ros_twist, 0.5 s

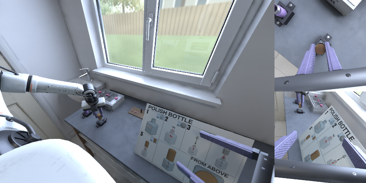R 363 -2 275, 29 85 -44, 96 -24 16, 128. L 335 557 80, 13 20 -97, 83 -55 0, 26. Base. Camera 139 53 591, 66 52 -55, 61 -79 0

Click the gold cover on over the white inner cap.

right_twist: {linear: {x: 0.000, y: 0.000, z: 0.000}, angular: {x: 0.00, y: 0.00, z: 0.00}}
right_gripper: {position: 0.128}
left_twist: {linear: {x: 0.000, y: -0.001, z: 0.010}, angular: {x: -0.01, y: -0.01, z: 0.00}}
left_gripper: {position: 0.050}
cmd_vel: {linear: {x: 0.000, y: 0.000}, angular: {z: 0.000}}
